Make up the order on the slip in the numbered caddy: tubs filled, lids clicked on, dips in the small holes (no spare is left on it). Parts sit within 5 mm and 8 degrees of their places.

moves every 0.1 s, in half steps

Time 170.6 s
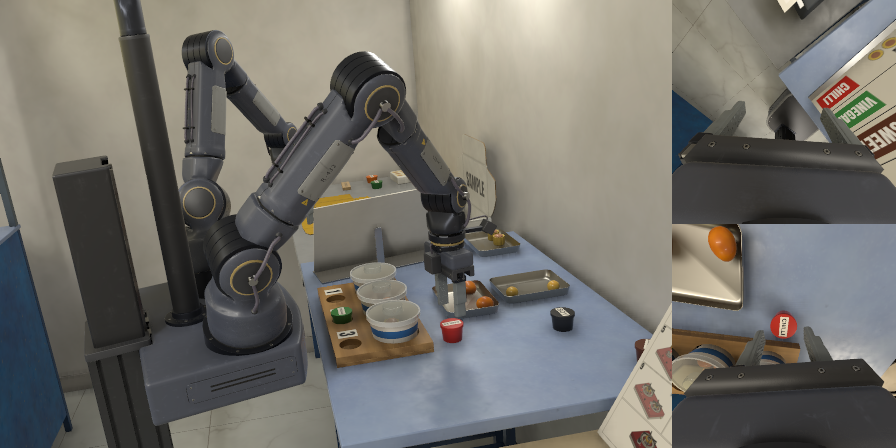C517 R541639545500600500534500406055e509524501 L457623671500600499582499443110e427507627

hold
hold
R498524499
R496546499502502501500e527526510
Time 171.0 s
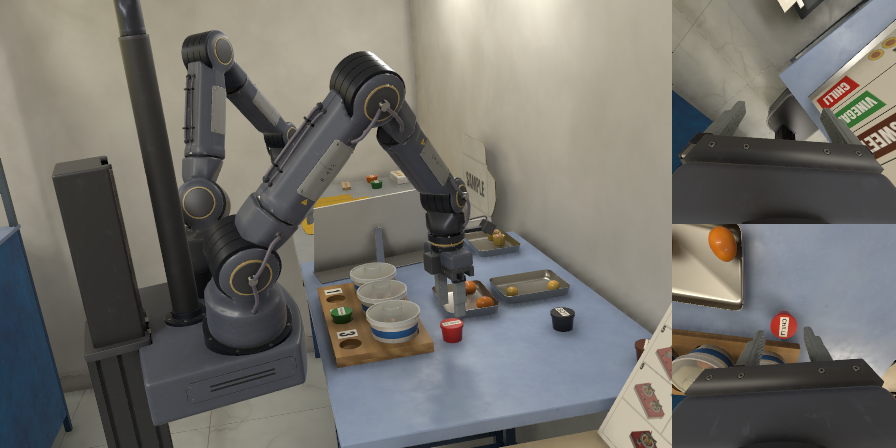C517 R541641545500600500534500406055e509525502 L457623671500600499582499443110e427507627

R496556499e531532512
R498548499e525528513
R498528499e515516510
hold
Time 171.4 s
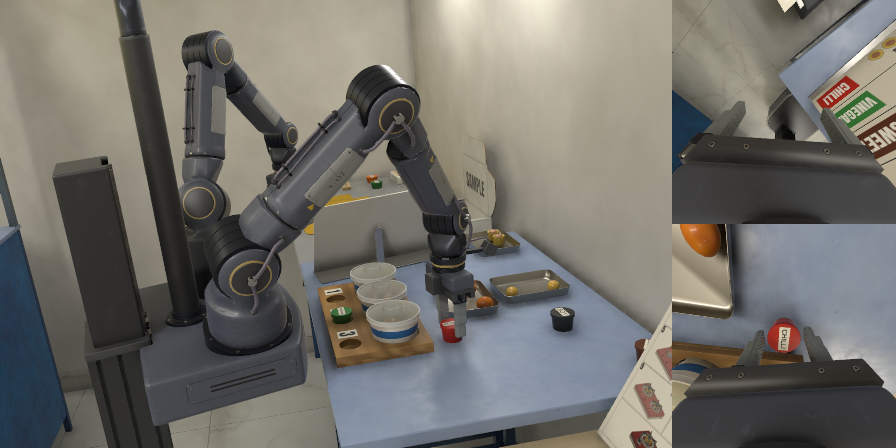C517 R541650545499600501534501406055e514530504 L457623671500600499582500443110e427507627

hold
R498500499500500500485
hold
hold
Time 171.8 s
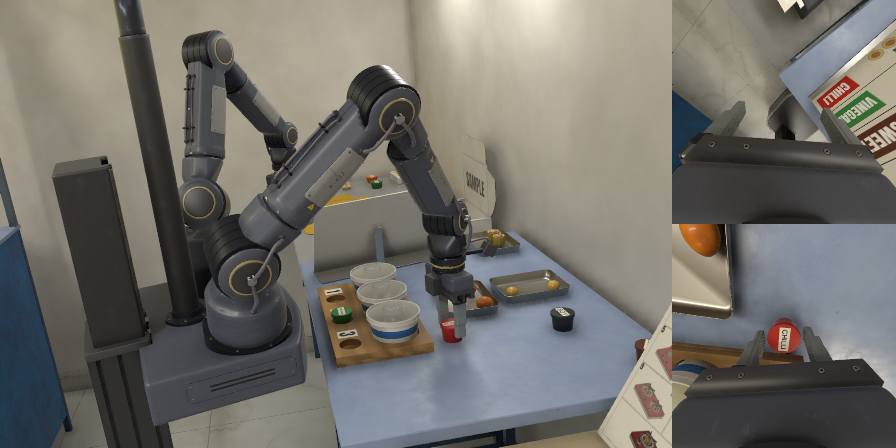C517 R541651545499600501534501406048e514530504 L457623671500600499582499443110e427507627

hold
hold
hold
R498464496498500499500
R498426496498498499500
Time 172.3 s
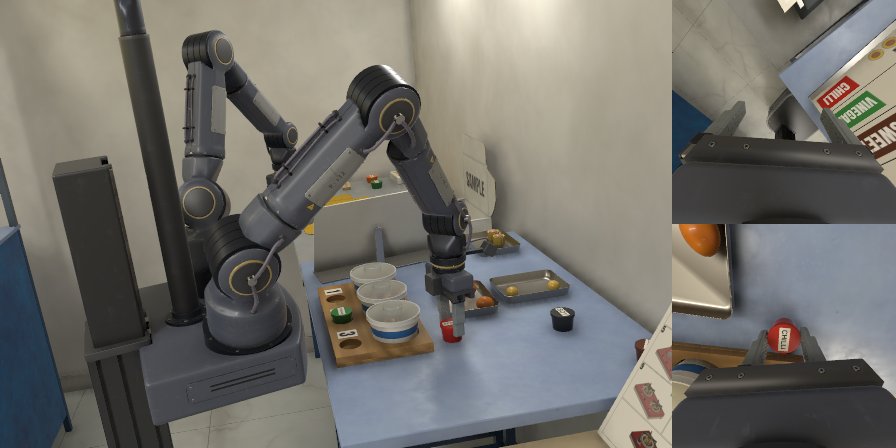C517 R541649545499600500534500406044e513529504 L457623671500600499582500443110e427507627

R497394498500498497500
R490394497
R461412496
R424442493
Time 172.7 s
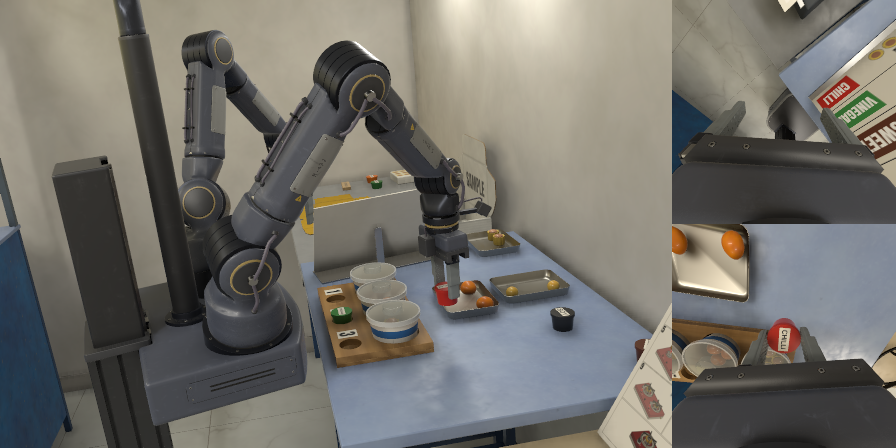C517 R538629545501600500534500406044e502519497 L457623671500600499582500443110e427507627

R397470490
R384486486
R382496487
R381498488
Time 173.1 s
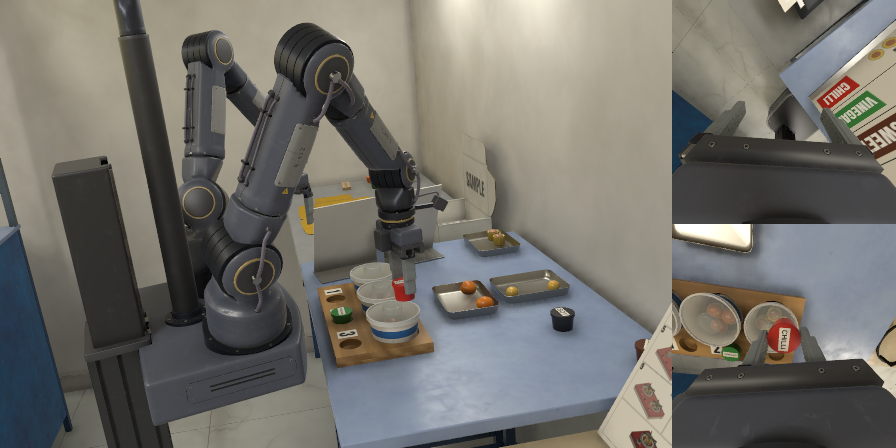C517 R516625542501600500534499406044e489511493 L457623671500600499582500443110e427507627

R382498489
R385506489
R411538490
R439574493e548514554
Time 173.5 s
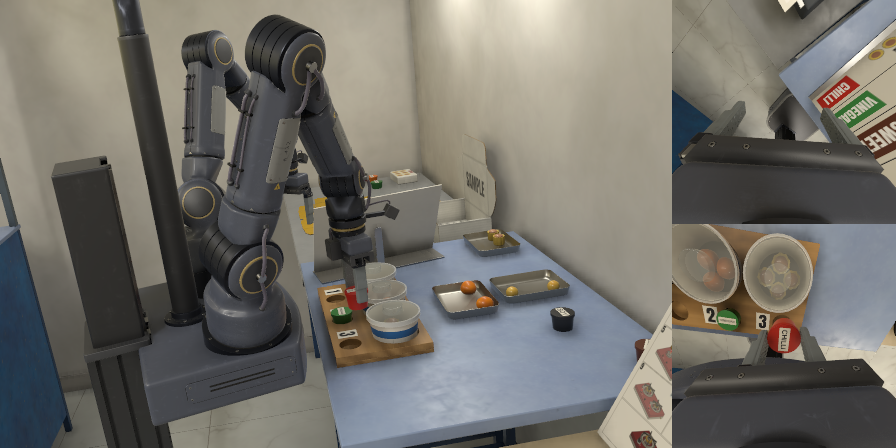C517 R494627540502600500534499406044e482508492 L457623671500600499582499443110e427507627

R469584495
R487570498
R496538499
R498514499500500500500
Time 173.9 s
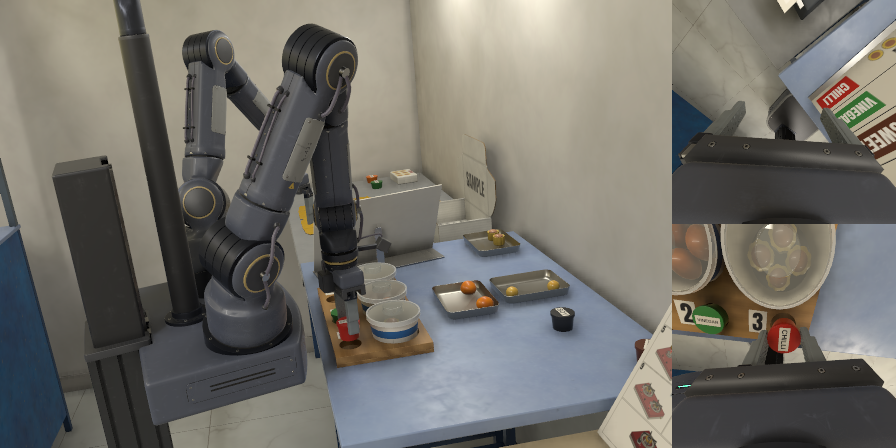C517 R490641540500600500534500406044e492512506 L457623671500600499582500443110e427507627

hold
hold
R500514500
R499528502
